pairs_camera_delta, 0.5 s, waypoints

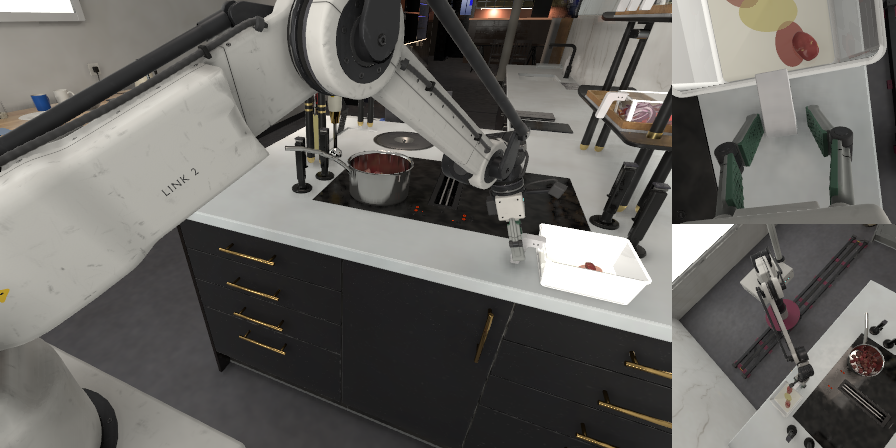R 433 60 801, 34 87 36, -41 48 -78, 49. Camera 506, -1 -85 -52

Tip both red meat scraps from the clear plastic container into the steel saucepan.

position x=+0 y=+0 z=+0 rotation rx=+0.0 ry=-0.3 rz=-0.2 grip=-49
